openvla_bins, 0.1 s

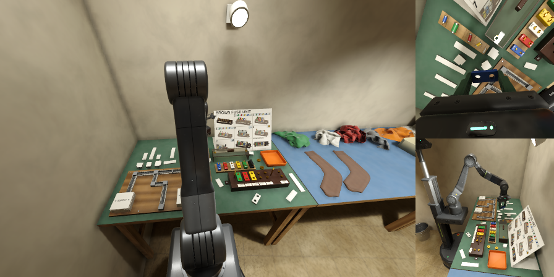R -38 20 855, -1 79 61, 71 44 -56, 57. Base. Camera 704, 0 -79 -61

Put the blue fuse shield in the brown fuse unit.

146 134 122 128 135 134 119 128 128 128
